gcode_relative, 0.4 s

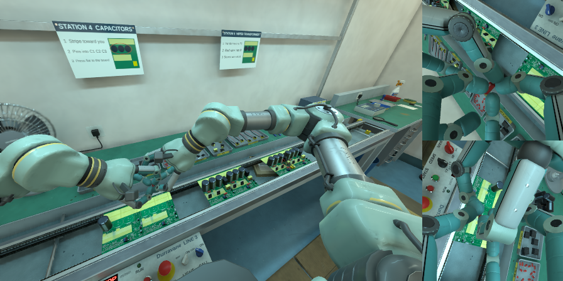R 455 -10 350, 22 66 -72, 98 -12 18, 45, tips 0 -31 146, 26 15 146, -26 16 146. L 447 -2 334, 15 -66 -73, -78 38 -50, 10, tips 0 13 132, 12 -7 132, -11 -7 132. Base. Head -27 34. Camera 105 3 694, 73 -40 -55, -46 -89 3

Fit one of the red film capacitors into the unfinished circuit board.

T1 G91 G1 X0.0 Y0.0 Z0.0 A0.0 B0.0 C0.0 S35.3
T1 M100 (thumb) 0.0 7.1 -0.2
T1 M100 (index) -4.9 -2.4 0.0
T1 M100 (middle) 4.4 -2.3 -0.1
T2 G91 G1 X0.0 Y0.0 Z0.0 A0.0 B0.0 C0.0 S0.0
